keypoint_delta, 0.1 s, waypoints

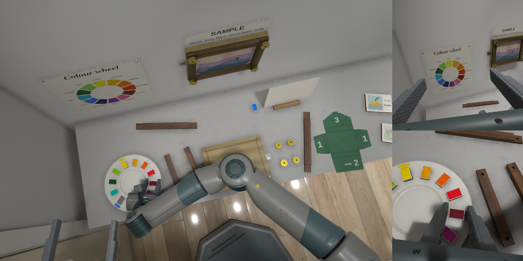R -170 1165 81, 2 85 53, 100 0 -3, 37. L -262 730 -49, 2 21 98, 100 -6 -1, 128. Base. Camera 2000, 0 97 24, 100 0 0

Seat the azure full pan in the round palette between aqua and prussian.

R500492500500500500500500500 L500500500500500500500500500 B501500500
